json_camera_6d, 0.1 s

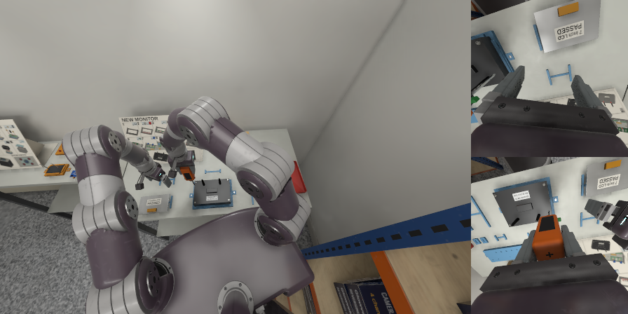R -220 61 776, 0 55 84, -100 7 -4, 46. L -379 121 853, 0 54 84, -94 -29 19, 94. Base. Camera 926, 0 -55 -84
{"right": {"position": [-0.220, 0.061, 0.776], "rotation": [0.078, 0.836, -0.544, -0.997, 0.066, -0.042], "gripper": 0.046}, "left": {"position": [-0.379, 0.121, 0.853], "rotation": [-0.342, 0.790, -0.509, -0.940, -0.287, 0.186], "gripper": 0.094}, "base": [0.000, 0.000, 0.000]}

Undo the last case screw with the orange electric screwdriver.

{"right": {"position": [-0.222, 0.036, 0.792], "rotation": [0.078, 0.840, -0.536, -0.997, 0.065, -0.044], "gripper": 0.036}, "left": {"position": [-0.379, 0.121, 0.853], "rotation": [-0.342, 0.790, -0.509, -0.940, -0.287, 0.186], "gripper": 0.094}, "base": [0.000, 0.000, 0.000]}
